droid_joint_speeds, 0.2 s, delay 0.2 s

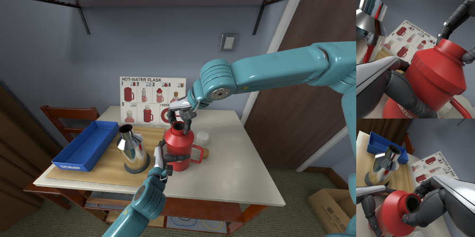R joints 135 48 -114 125 -102 57 -121, 483 -145 223, 1 0 -100, 92 39 1, 50, tips 16 14 124, 22 79 125, 4 79 126. L joints 28 4 -58 109 -29 -49 124, 484 -134 107, 37 -89 -27, -93 -38 -1, 96, tips 18 15 122, 23 -101 125, 6 -100 126. Torso joints 244. Base. Head -20 37. Camera 175 -29 511, 75 -27 -61, -34 -94 0

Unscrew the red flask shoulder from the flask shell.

[0.06, -0.04, -0.10, -0.01, 0.01, -0.06, 0.04, 0.61, 0.005, -0.124, 0.025, 0.006, 0.081, 0.013, -0.004, 0.043, 0.009, -0.01, 0.00, 0.00, -0.02, -0.01, 0.02, 0.01, 0.11, 0.000, 0.000, 0.000, 0.000, 0.000, 0.000, 0.000, 0.000, 0.000, 0.006, 0.000, 0.000, 0.00, 0.00, 0.00]
